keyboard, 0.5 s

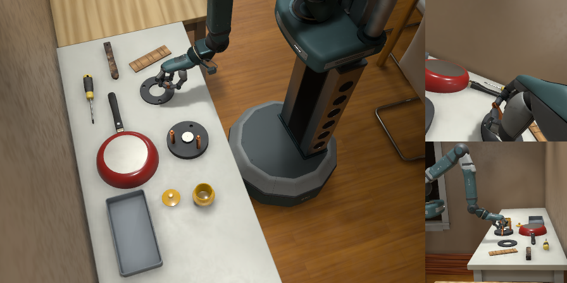R -133 1210 904, -29 90 -34, -95 -31 -1, 1, tips 18 35 106, 19 58 108, 6 45 63. Base. Camera 1293, 1 87 50, 100 -2 0

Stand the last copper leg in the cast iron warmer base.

> d57 r23 s82 k30 e5 l6 x1
